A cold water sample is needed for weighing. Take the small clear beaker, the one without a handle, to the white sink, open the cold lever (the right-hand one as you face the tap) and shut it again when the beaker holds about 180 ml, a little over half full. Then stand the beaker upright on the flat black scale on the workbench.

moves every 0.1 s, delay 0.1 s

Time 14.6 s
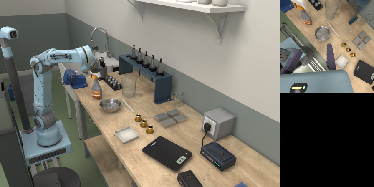C527 R445614544522564574596472495072e365606543

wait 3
R500501500e499495501
Re498491501
Re497490501
Re497489502
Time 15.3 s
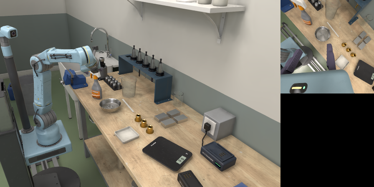C527 R445614544522564574596472495072e365604543

Re497487502
Re497485502
Re497484502
Re497482502
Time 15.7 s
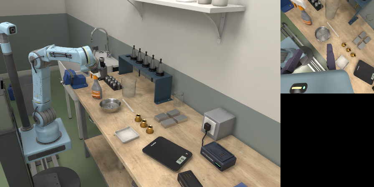C527 R445614544522564574596472495072e364599544

Re497481501
Re498480501
Re498479501
Re499479501
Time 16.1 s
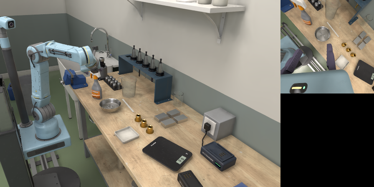C527 R445615544522564574596472495072e363590544

Re499479501
Re499479500
R499500500e500479500
Re501479500
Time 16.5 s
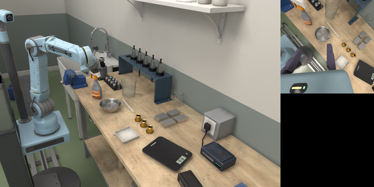C527 R445615544522564574596472495072e362581544

Re501480499
Re502480499
Re503480499
Re503480498
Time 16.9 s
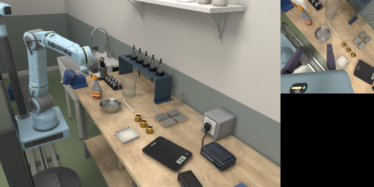C527 R445615544523564574596472495072e363572544

Re503480498
Re504480498
Re504480498
Re504483498
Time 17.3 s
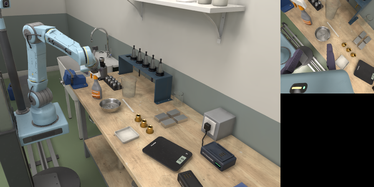C527 R445615544522564574596472495072e364563543

Re503487498
Re503490499
R500499500e502491499
Re502493499
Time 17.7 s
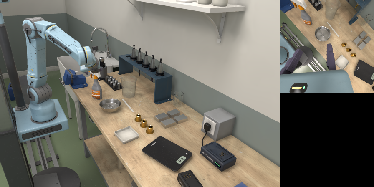C527 R445615544523564574596472495072e366557543

hold
R500499500e501496500
hold
hold
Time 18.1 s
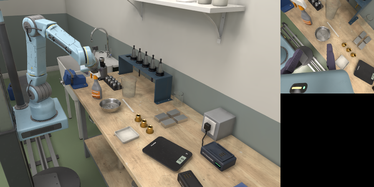C527 R445614544522564574596472495072e366555542

hold
hold
B500497500
B500489500
B500477500
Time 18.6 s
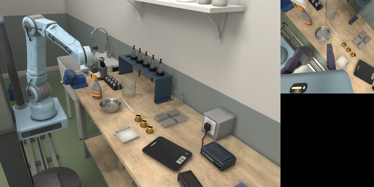C527 R445614544522564573596472495072e366554542

B500464500
B500454500
B501447500
B501442500
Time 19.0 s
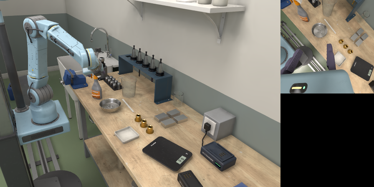C527 R452614532523564573596472495072e373554530

B500439499
B500439499
R500500500 B500442500
B500447500
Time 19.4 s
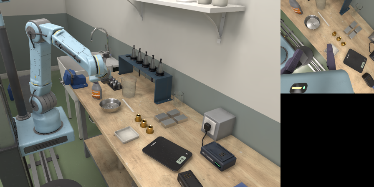C527 R466614508523564573596472495072e387554507

B500454500
B501464500
B501475500
B499487500
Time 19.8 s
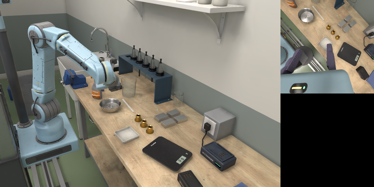C527 R477614490523564574596472495072e398554489

hold
hold
hold
hold
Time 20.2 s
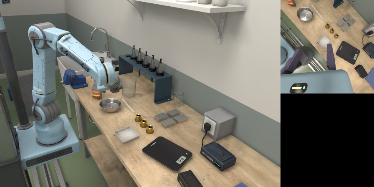C527 R478614488523564573596472495072e399554486

hold
hold
hold
R506502507500502500500
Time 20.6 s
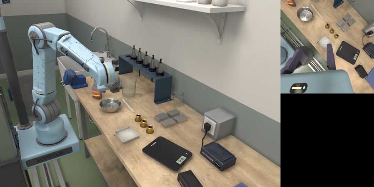C527 R478614488523564573596472495072e399554486

R514505516501504501495
R523508527502506501500
R529509533502509501493
R532510538502510501500
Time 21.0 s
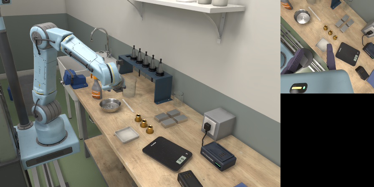C527 R484616494526563573596474489067e401555487

R533510539502510501496
R534511540502510502500
R534511540503511502497
R534511539503511501500
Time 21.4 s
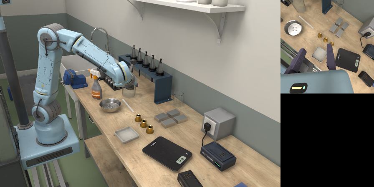C527 R499621510535562571594477474060e408556489

R534510538502510501497
R533510539502510501500
R534511539502510501496
R534511539502510501500
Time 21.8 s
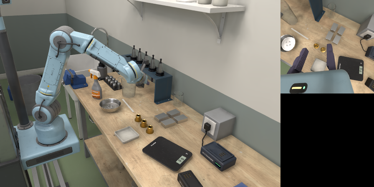C527 R514626527544560567589480459054e419560493

R534511539503511501497
R533510539503511501500
R534510539502510501496e527516518
R534511539502510501500e527518521
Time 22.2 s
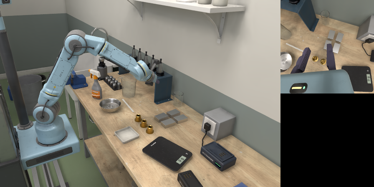C527 R529631543552559562582484445047e431565500

R534511539503510501497
R534513540503511501500
R533514537502511501497
R532517537502510501500
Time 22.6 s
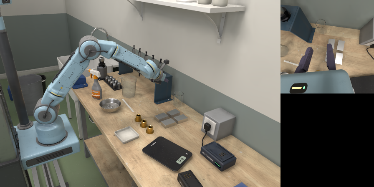C527 R545636560560558556573489433040e442574511

R532520537502510500500
R532524535503511500500
R530526533503510501496
R528530531502510501500
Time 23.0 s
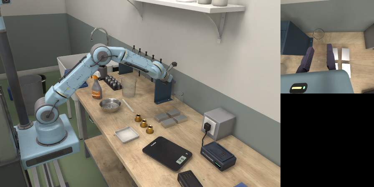C527 R559645575567557548562493422037e452588528

R526534530502510501500
R525536529502510501500
R524536526502509501500
R519531523502507500500
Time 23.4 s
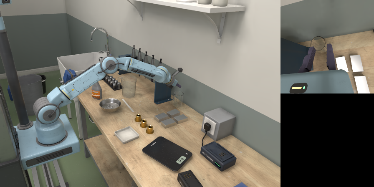C527 R571659587572558539550497413033e459611546

R514524517502506500497
R510515512501504500500
R506509508500502500500
R502504503500501499500
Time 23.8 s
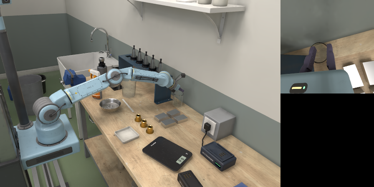C527 R578670595574558534542500409030e463632552

hold
R500500500
hold
hold
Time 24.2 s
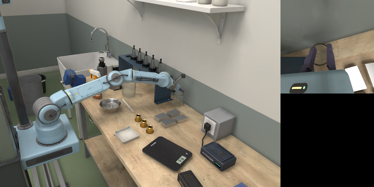C527 R579671596575557533541500409030e464634552

hold
R503509498
R505519497
R505526498
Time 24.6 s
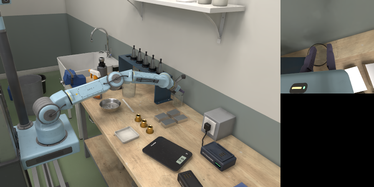C527 R579674595575557533541500409030e464635551

R503525500500500500503
R502519500
R501512501
R500505501
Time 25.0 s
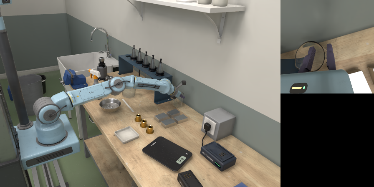C527 R581683595575557533541500409033e466643550

hold
hold
hold
R499500501500500500486
R499500502500500500467
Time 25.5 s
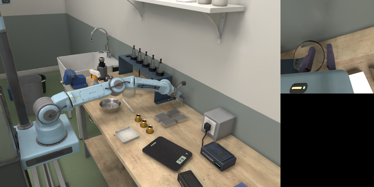C527 R581684595575557533541500409033e467644550

R499500502
hold
hold
hold
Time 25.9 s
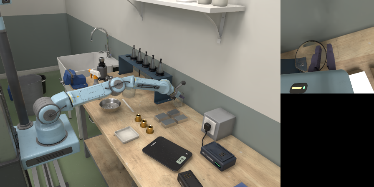C527 R580684596575557533541500409015e466644550

hold
R500499499
R499491498
R496481497
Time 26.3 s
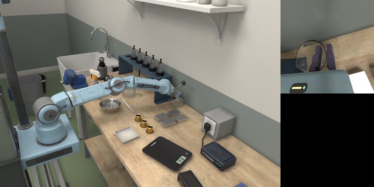C527 R580684596575558533541500409014e466643550

R492466496
R489455494
R488449493
R488450493
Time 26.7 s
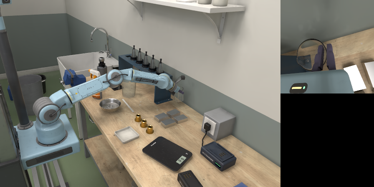C527 R577670594575557533541500409009e462629552

R488451493
R487450493
R484451492
R479454492500498501500
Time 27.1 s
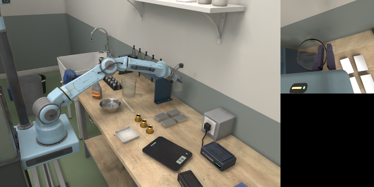C527 R571648591575557533541500409009e455612552

R473457492500496501500
R467462491499495501500
R460468493499493501500
R455475494499491501500
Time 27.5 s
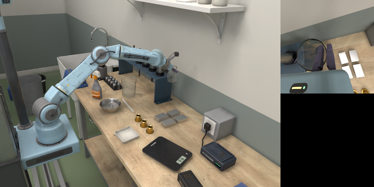C527 R560630587573558537546499411009e444593549

R452482494499490502500
R450488494499490502500
R448493494499489502500
R447494494498488502500
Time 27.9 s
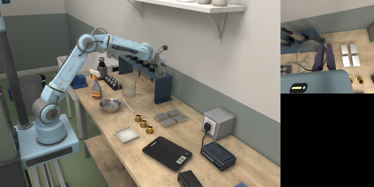C527 R539621585566559546558499418009e429575539

R447495495498488502500
R446495495499489502500
R447495495499489502500
R447495495498488502500
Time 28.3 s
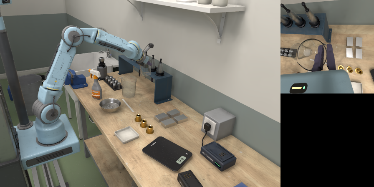C527 R515619583556562555571499430009e415563526

R447496495498488502500
R448495494499489502500
R448495494499489502500
R447495495498488501500
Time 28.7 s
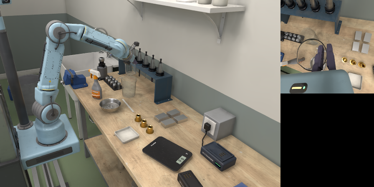C527 R492616582544564563582499443009e401556515

R447495495498488501500
R450495494499489502500
R457495495499491502500
R467496496499493501500
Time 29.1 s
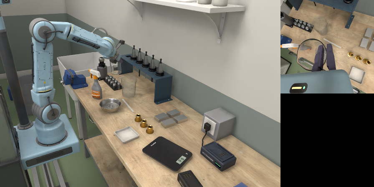C527 R469614580532566568591499458009e389553503

R479498498499495501500
R487499500499497501500
R494500500
hold
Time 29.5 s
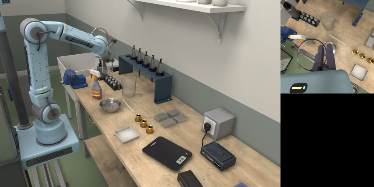C527 R458613579526567569594500466009e384552497

hold
hold
hold
B500503500
B500506500
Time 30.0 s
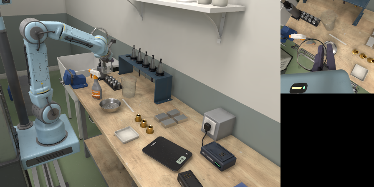C527 R458613579526567569594500466009e384552497

B500510500
B500515500
B500519500
B500523500
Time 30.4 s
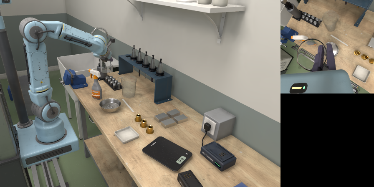C527 R455613583526567569594500466009e382552500

B500527500
B500530500
B500534500
B500538500
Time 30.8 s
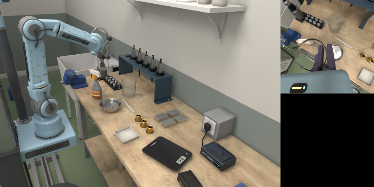C527 R449613594526567569594500466009e376552510

B500542500
B499545501
B499549501
B500552500
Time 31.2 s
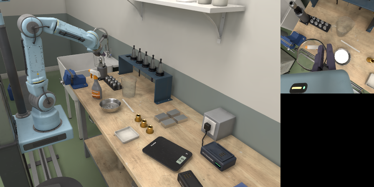C527 R439613610525567570594500466009e367552526

B500554500
B500557500
B500559500
B500562500
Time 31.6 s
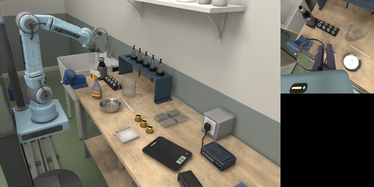C527 R427613632525567570594500466009e355552547

B499564500
B499567500
B500568501
B500570501
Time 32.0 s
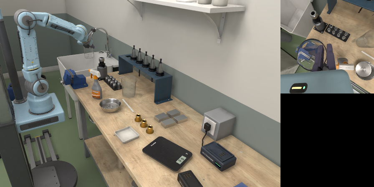C527 R413613656526567570594500466009e341552571

B500570500
B500571500
B500573500
B500573500
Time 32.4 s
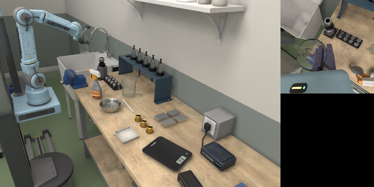C527 R397613683525567570594500466009e325552597

B499573500
B499572501
B500572501
B500571500
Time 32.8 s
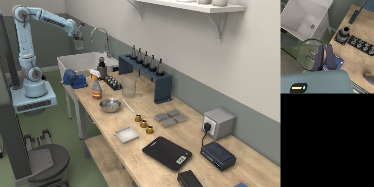C527 R380613711525567570594500466009e309552625

B500571500
B500570500
B500569500
B500568500
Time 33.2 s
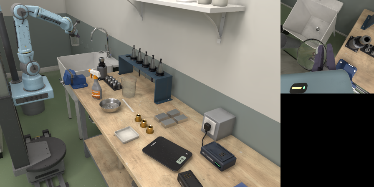C527 R365613738525567570594500466009e293552652

B500565501
B500564501
B500562500
B500559500
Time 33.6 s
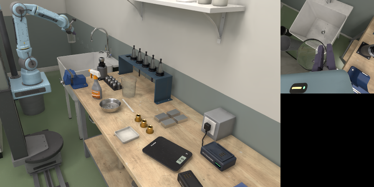C527 R350613763525567570594500466009e278552678

B500556500
B500554500
B500550500
B500548500
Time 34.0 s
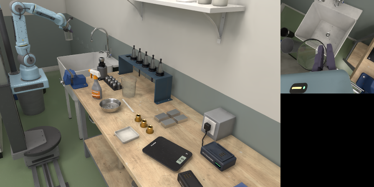C527 R338613784525567570594500466009e266552699

B500545500
B500541500
B500537500
B500533500
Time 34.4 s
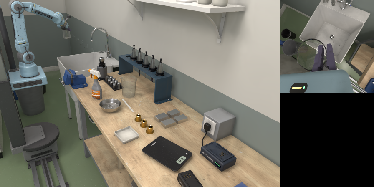C527 R328613801525567570594500466009e256552716

B500530501
B500526501
B500522500
B500517500
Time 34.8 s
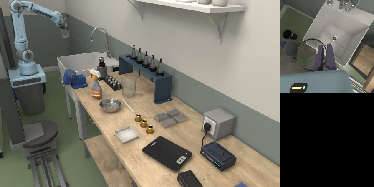C527 R322613812525567570594500466009e249552728

B500513500
B500509500
B500505500
hold
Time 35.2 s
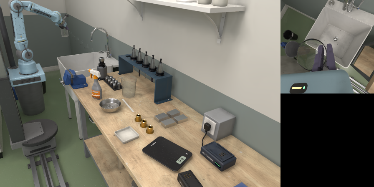C527 R319613816525567570594500466009e246552733

hold
R503508503
R506519507500501500500
R510531511500502500500
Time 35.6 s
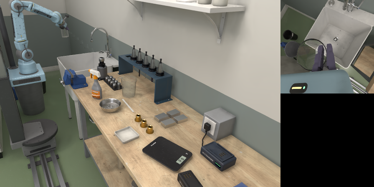C527 R320615817525567570594500466009e246552734

R513539514500503500500
R515544516500503500500
R515546516500503500500
R515547516500503500500
